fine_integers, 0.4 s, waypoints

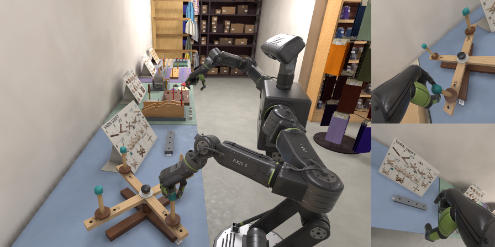R 462 -263 375, 1 1 -100, 100 0 1, 39, tips 15 10 115, 15 84 115, 6 43 74, -10 41 66, -21 39 60. L 367 472 231, 1 0 -100, -97 -26 -1, 13, tips 16 -27 125, 16 -64 126, 7 -45 63, -10 -43 56, -22 -42 51. Base. Camera 170 1056 772, 23 -88 -42, -97 -26 1
46152,-26339,37523,-22158,-22245,-176,3882,1504,975,11517,1477,8367,11546,609,4347,7447,-960,4066,6584,-2135,3869,5974,36654,47210,23056,-24900,19049,-102,1287,1572,-2659,12456,1578,-6428,12607,687,-4465,6271,-976,-4266,5625,-2172,-4172,5111,0,0,0

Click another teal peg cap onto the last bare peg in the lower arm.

46170,-26312,37522,-22148,-22235,-192,3906,1519,1056,11431,1477,8351,11547,611,4348,7457,-962,4070,6585,-2117,3864,5978,36660,47203,23034,-24900,19052,-102,1996,1546,-2171,12452,1564,-6879,12596,684,-4418,6296,-982,-4122,5623,-2137,-4173,5100,2,6,0
